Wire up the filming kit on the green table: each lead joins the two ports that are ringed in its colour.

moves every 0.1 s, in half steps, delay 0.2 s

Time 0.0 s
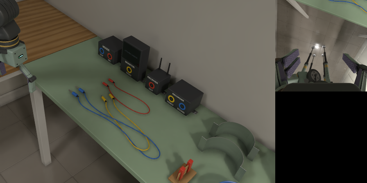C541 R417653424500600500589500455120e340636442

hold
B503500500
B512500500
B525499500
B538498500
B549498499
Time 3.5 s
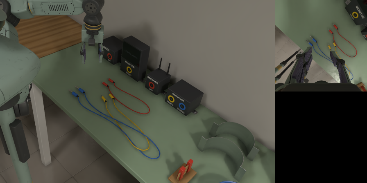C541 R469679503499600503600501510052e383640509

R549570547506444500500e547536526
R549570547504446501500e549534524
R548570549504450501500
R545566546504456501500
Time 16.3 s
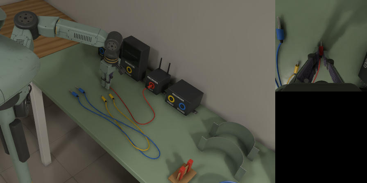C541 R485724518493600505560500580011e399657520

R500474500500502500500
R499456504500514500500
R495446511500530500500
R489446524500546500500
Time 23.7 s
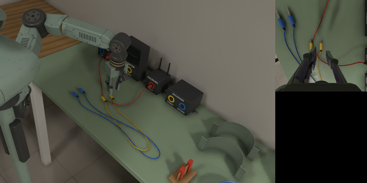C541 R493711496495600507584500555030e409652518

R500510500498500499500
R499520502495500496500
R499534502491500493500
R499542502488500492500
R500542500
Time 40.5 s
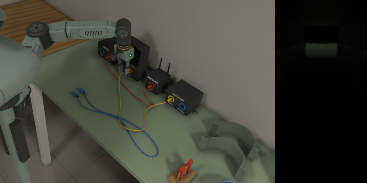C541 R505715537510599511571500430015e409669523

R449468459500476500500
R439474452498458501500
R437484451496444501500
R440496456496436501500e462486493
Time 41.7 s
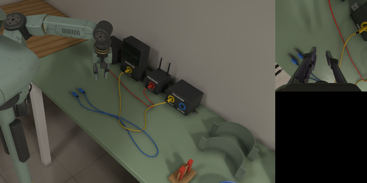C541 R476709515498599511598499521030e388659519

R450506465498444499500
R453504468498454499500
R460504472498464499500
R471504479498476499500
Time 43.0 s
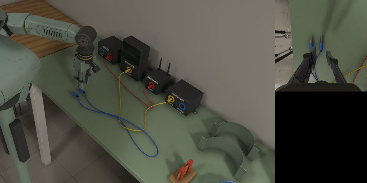C541 R458712502494600506566500575030e373654513

R500544500
R500536500
R500526500
R500516500
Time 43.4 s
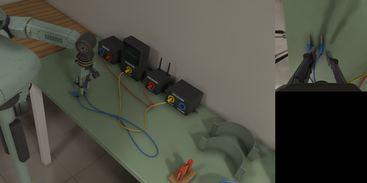C541 R458720503493600506566500575030e373658514

hold
hold
R500502500500500500470
hold
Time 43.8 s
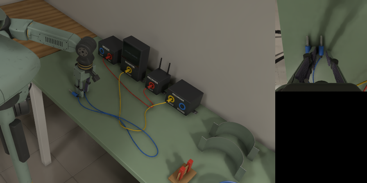C541 R458723503494600506566500575030e373659515

hold
hold
hold
hold
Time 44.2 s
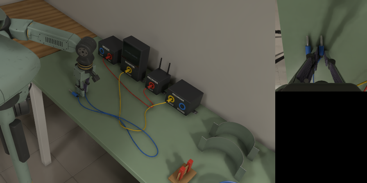C541 R458724502493600506566500575015e373659515

hold
hold
hold
R500490500
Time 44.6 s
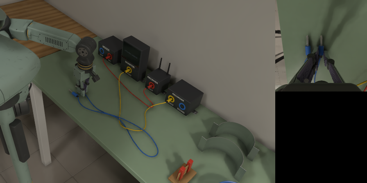C541 R458724502493600506566500575014e373659515

R502474501
R509448496500506500500
R524432490500516500500
R557438477500528500500
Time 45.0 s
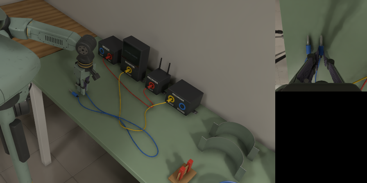C541 R458721503494600506566500575014e373658514

R585460466499536502500
R601480460499542502500
R603494460500546500500
R598500461501550498500
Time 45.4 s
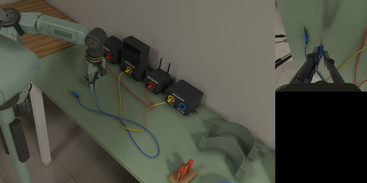C541 R472709497494600507580501560014e385653516

R599502459499552498500
R599502459501552498500
R596500463501552498500
R594500462501554498500
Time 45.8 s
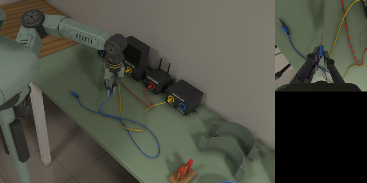C541 R492709489497600508596501528014e408653519

R596500463499554498500
R596502463501552498500
R596502463501552498500
R599500459501552498500
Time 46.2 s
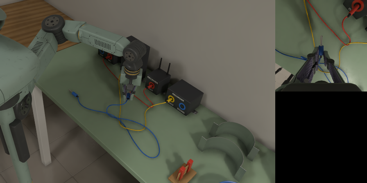C541 R512709481500600508599501490014e429655516

R598500461501550498500
R603500460501548498500
R605502461499544498500
R600510470499538498500
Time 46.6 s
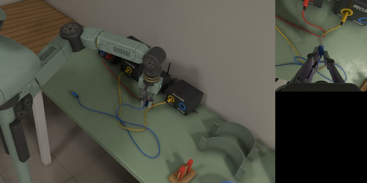C541 R533709473503600508589501455014e448658509

R594516483501532498500
R577526499501520498500
R554530513501510498500
R532526519
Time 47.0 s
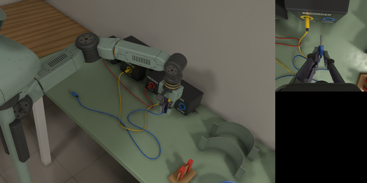C541 R551710467505600506576501435014e465661497

R516516517
R506508510
hold
hold
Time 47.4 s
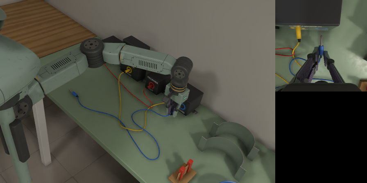C541 R559715470505600506573500431014e470665494

R500500500
R502500501
R509500507
R513500512
R513500512
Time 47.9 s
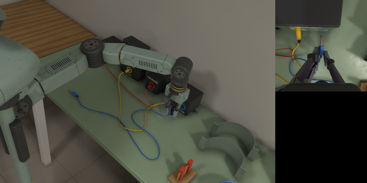C541 R559715470506600506573500431014e470665494

R510498509
R507498506
R506500508
R508500508
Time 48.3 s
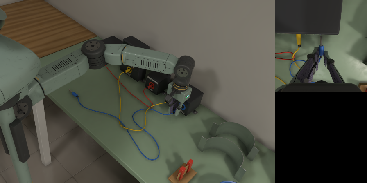C541 R562715473505600506573500431014e471665492

R511500512
R511500512
R511500512501500498500
R511500512
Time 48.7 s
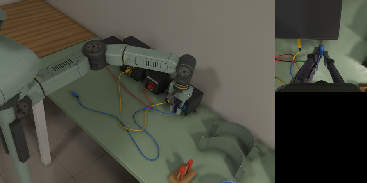C541 R563715474505600506573500431014e472666491

R513500514502500499500
R513500514502500499500
R515500515
R518500518504500495500
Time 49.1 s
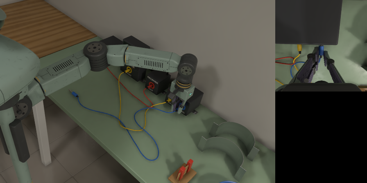C541 R565715476505600506573500431014e474666490

R519500520
R514500516
R511500512503500497500
R511500512
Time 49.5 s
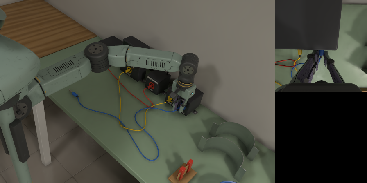C541 R567715478506600506573500431014e475666488

R511500512504500495500
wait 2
R507500506501500496500
R501500502501500498500
R498500499500500500500
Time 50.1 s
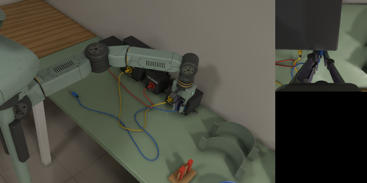C541 R567715478506600507573501431014e475666488

R497500497
hold
hold
R499500498498500499516
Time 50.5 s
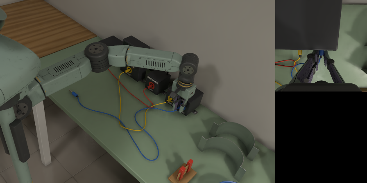C541 R567715478506600507573500431014e475666489

R499498498
R495490495
R484480489499498502500
R457466482500494500500
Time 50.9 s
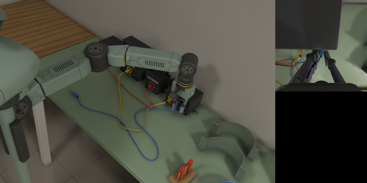C541 R567715478506600506572499431022e474666489

R429460480500486500500
R400468493500474500500
R379482507499464502500
R374498518499456502500
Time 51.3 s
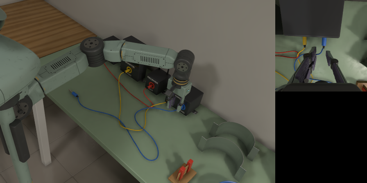C541 R561711475506600506574500433030e469662494

R379504524499450502500
R381504524498446501500
R383504525497446503500
R385506526499444504500
